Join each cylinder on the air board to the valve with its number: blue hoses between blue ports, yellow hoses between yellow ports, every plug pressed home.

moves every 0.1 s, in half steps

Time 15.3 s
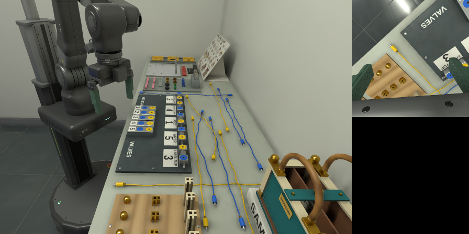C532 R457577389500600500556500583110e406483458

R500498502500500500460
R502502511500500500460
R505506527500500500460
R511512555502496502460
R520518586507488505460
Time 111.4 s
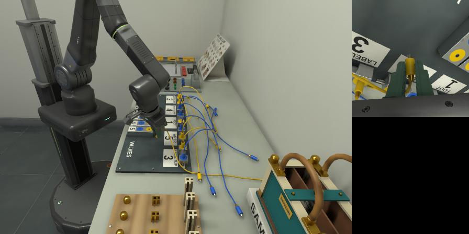C532 R488626422522593530433492574012e436497445

R558498607535512448500
R560498610527508458500
R562498608518502469500
R559500591510498482500
R551500571504496493500
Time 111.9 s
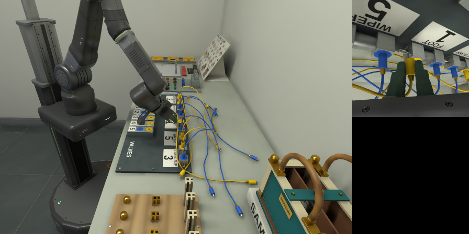C532 R505626449552572546435498576012e441499448

R536500546
R521498527500498498500
R510498510
hold
hold
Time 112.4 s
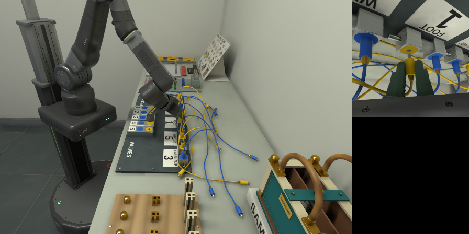C532 R511626456552571547434499575012e444500451

hold
hold
R498502500
R498506500
R498508500
R498510502
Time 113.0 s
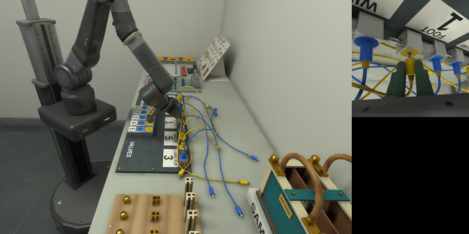C532 R511627456552571547434499575012e445500451

R498512502
R498516502
R500522502
R500528502
R500530502
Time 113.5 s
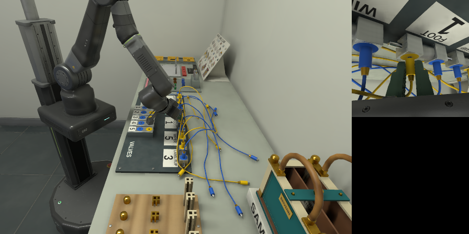C532 R511629456554570548434499575012e447502449

R499530504
hold
hold
R500514502499500504500
R498504502500500500500
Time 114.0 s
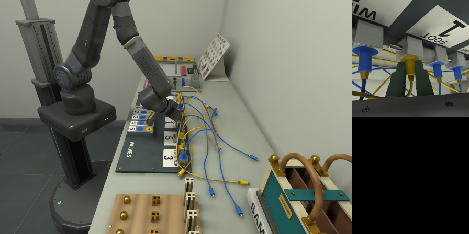C532 R511630456554569548434500575012e447503448

R498500502
R498496502
hold
hold
R498496502500500500510
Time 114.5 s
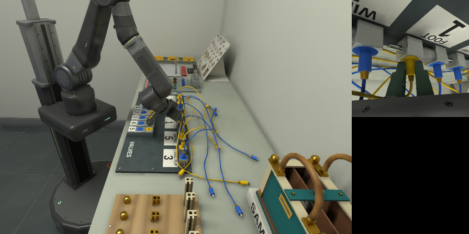C532 R511630456554569548434500575012e447502449

R498496502500500500509
hold
hold
R493492495
R486480487
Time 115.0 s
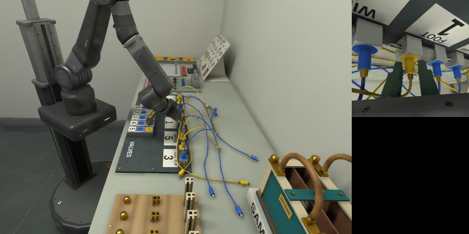C532 R510629456554569548434500575021e446502449

R472456476500500500508
R456430463
R442416466502502500500
R436414485
R435434528510506510500
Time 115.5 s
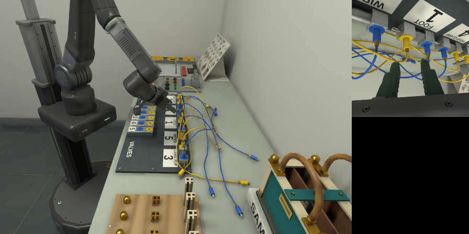C532 R498611449554569548435499576029e427490453

R442468578525510527500
R449496610535514548500
R454514617540518563500
R456524616538522575500
R458530610531524582500
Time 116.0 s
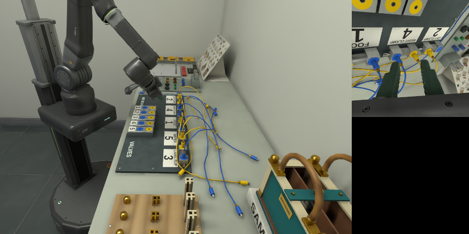C532 R484609475530572563460450577029e424487463

R458534608522522584500
R458536608512520584500
R458536606502520584492
R458534606491518584500
R458530606482516580500
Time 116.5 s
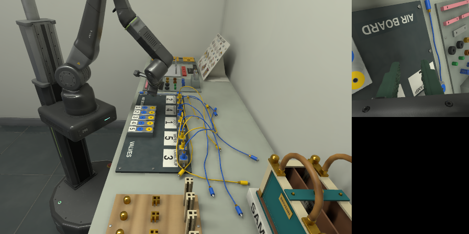C532 R473619505484573567524437574029e439493476

R460526608471516574500
R460520608465512564500
R458512610461508553500
R457512602463504542500
R456522585470498527500
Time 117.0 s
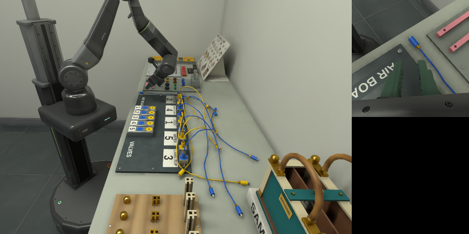C532 R463624534448572546554487583021e446501501

R464528558482494517508
R476526530492494511500
R488518508497498505500
R496508501
hold
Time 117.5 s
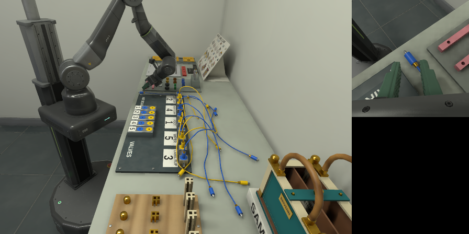C532 R457630543439571536552500586029e449506511

R498500498
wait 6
R498498498
hold
R498500498
hold
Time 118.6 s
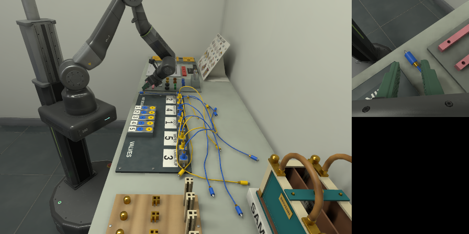C532 R457630543440571537552500585029e449506511

R496502499
R487512505500498500500
R475524513
R470530516500498500500
R473528515
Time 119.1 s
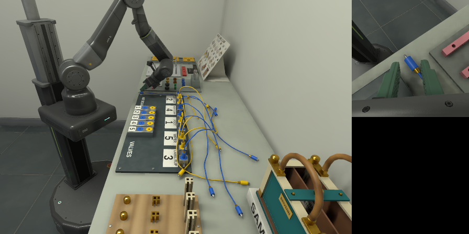C532 R453635545439571536551500586029e449509514

R480526510
R489524506
R494518501
R498510500
R500504498
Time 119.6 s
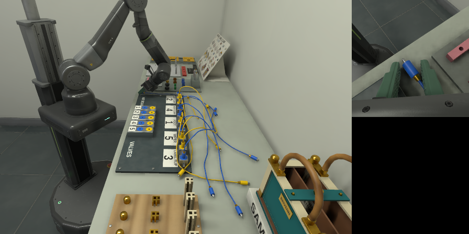C532 R450640547439571536551500586029e451512518

hold
hold
R498502498500500500471
hold
hold
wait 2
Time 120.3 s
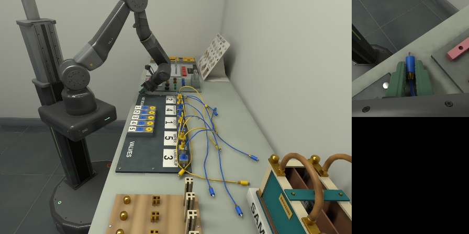C532 R450641547439570536551500586013e452512518

hold
hold
hold
R500482498
R507462497496498497500
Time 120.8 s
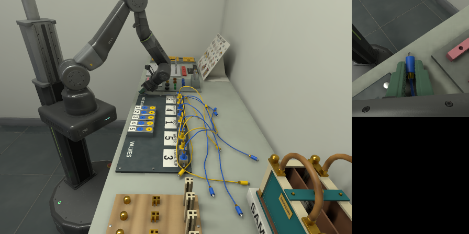C532 R450640547439570536551501586012e451511517

R532444494485494485500
R555440493467492471500
R561450492451492462500
R559468491442492456500
R563480492438496451500
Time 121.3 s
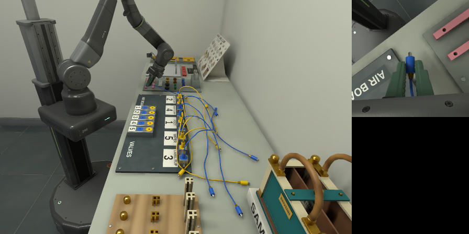C532 R463627545459591504547517586012e435500518

R567486493440502445500
R569494491445506438500
R571498490450506435500
R576500489457504430500
R580502487464504425500
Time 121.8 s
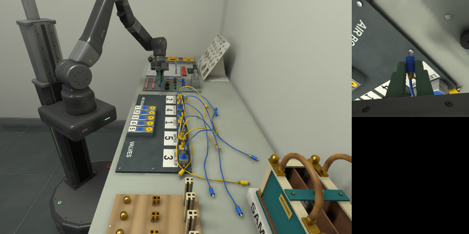C532 R482625543511590458565526572012e428503530

R591502485476506428500
R597502483489506434500
R588502469496504458500
R571500459499502484500
R548500463
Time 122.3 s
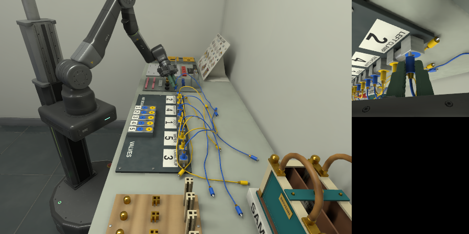C532 R505625536545571447575502566012e436510533

R526500473
R509500485
hold
hold
hold
